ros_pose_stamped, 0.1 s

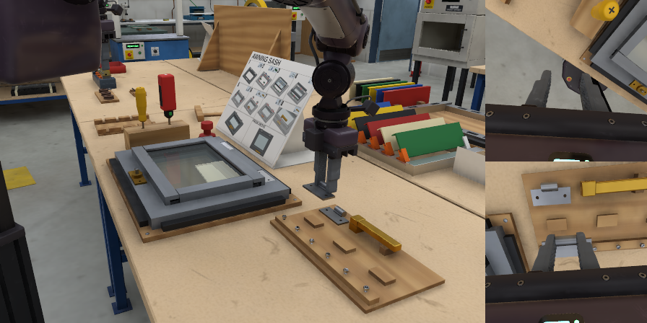R 344 -472 107, 0 0 -100, -49 -87 0, 27. L 384 245 268, 0 1 -100, -1 -100 -1, 40. Base. Camera -361 -764 452, 76 53 -37, 57 -82 0
right_pose: {position: {x: 0.3437, y: -0.4716, z: 0.1066}, orientation: {x: 0.967, y: -0.255, z: 0.000, w: 0.002}}
right_gripper: {position: 0.0272}
left_pose: {position: {x: 0.3839, y: 0.2453, z: 0.2678}, orientation: {x: -1.000, y: 0.005, z: 0.001, w: 0.003}}
left_gripper: {position: 0.0398}
base: {forward: 0.0000, left: 0.0000, turn_left: 0.000}

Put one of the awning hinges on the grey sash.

right_pose: {position: {x: 0.3720, y: -0.4199, z: 0.1068}, orientation: {x: 0.967, y: -0.254, z: -0.001, w: 0.000}}
right_gripper: {position: 0.0149}
left_pose: {position: {x: 0.3842, y: 0.2451, z: 0.2678}, orientation: {x: -1.000, y: 0.005, z: 0.001, w: 0.002}}
